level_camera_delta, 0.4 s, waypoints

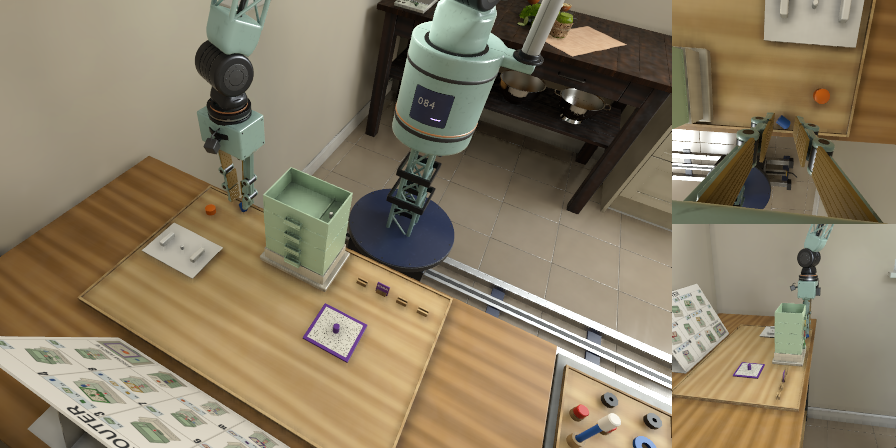R -179 723 747, 0 100 1, -85 0 53, 34. Base. Camera 784, 6 73 68, 100 -9 0

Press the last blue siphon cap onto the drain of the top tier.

R500505499500500501500 B500500500
